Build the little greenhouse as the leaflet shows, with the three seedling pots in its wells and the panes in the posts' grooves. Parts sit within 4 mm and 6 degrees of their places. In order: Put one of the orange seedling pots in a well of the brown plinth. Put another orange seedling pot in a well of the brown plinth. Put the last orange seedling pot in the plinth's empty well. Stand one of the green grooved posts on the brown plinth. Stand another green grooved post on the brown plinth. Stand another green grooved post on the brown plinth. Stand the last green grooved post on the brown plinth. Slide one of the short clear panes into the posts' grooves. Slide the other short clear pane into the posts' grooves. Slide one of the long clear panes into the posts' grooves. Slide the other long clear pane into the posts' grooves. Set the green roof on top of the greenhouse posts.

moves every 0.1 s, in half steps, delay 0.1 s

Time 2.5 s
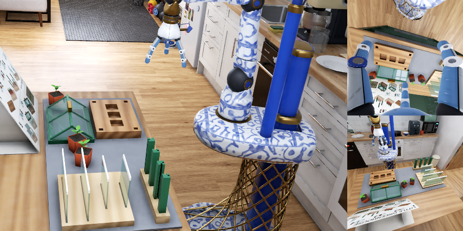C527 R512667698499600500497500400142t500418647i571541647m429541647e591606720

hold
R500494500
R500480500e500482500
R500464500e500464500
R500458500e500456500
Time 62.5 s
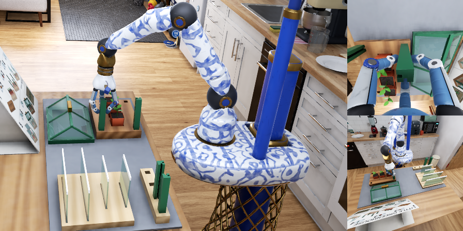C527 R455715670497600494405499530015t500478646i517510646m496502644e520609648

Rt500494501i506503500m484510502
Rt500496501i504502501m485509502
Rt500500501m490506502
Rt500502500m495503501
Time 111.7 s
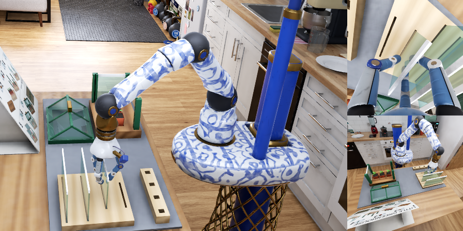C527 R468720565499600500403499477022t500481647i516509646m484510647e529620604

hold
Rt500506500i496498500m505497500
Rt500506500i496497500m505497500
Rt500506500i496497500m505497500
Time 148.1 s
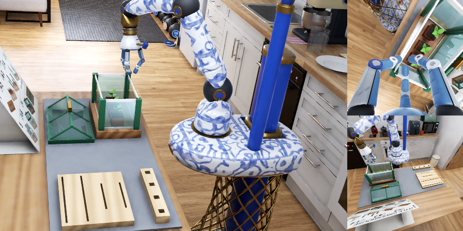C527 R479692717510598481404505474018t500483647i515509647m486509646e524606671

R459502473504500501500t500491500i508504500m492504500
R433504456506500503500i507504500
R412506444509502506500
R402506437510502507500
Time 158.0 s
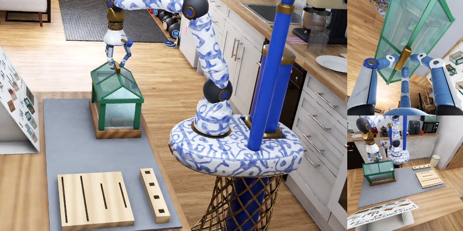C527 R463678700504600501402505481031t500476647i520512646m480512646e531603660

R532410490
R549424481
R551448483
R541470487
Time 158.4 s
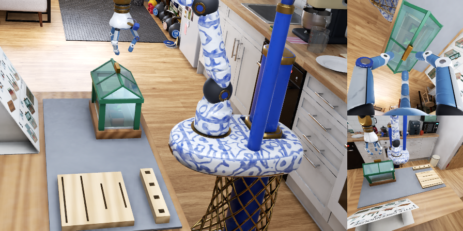C527 R470660697504600501402504481054t500464647i530517646m470517646e541599662

R521488493
R506496497
hold
hold
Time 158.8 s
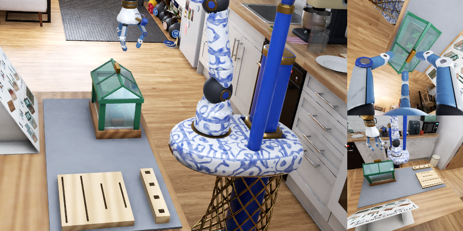C527 R475656696504600501402504481055t500464647i531518646m469518646e547598665

hold
hold
hold
hold
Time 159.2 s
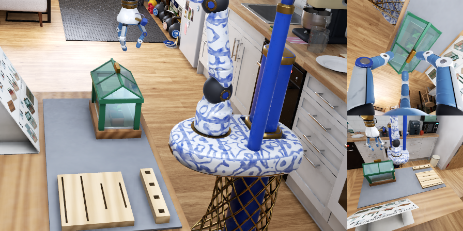C527 R475656696505600501402505481055t500464647i531518646m469518646e547598665

hold
hold
hold
hold
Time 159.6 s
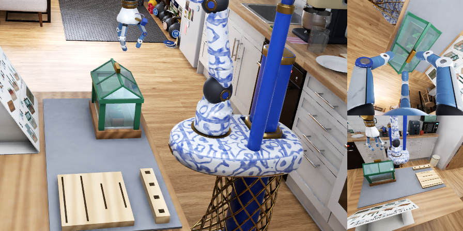C527 R475656696505600501402505481055t500464647i531518646m469518646e547598665

done
